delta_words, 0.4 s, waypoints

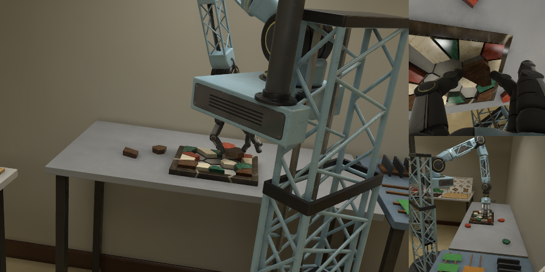R 173 604 1645, 22 97 0, 97 -22 -4, 60, tips 0 -43 176, 30 102 174, 0 40 178, -30 95 176. Base. Camera 681, 3 33 94, 99 -11 0

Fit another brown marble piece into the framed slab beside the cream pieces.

R right 1 down 14 tipaway 0 close 15t500509498i500506496m500487497r500500500 B500500500
